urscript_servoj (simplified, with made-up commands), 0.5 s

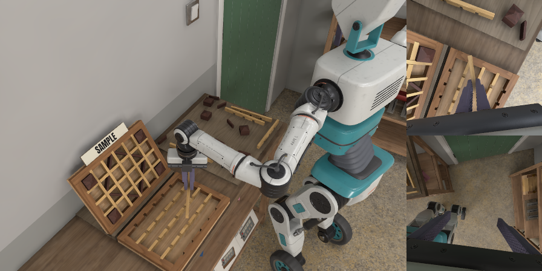R joints -2 116 32 122 -52 99 -137, 297 -326 317, 0 0 -100, 0 -100 0, 128. L joints 112 116 -108 103 -99 94 -53, 230 610 82, 0 0 -100, -65 -76 0, 9. Torso joints 329. Base. Camera -425 1073 1070, 57 -46 -68, -63 -78 0
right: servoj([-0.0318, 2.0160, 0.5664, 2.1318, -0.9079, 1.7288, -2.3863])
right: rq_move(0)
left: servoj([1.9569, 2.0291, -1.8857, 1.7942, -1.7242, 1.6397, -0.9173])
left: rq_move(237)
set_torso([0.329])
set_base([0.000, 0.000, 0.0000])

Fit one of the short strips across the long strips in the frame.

right: servoj([-0.0311, 2.0171, 0.5673, 2.1307, -0.9065, 1.7300, -2.3866])
left: servoj([1.9906, 2.0262, -1.8641, 1.5460, -1.7561, 1.6480, -0.7871])
left: rq_move(255)
set_base([0.000, 0.000, 0.0001])
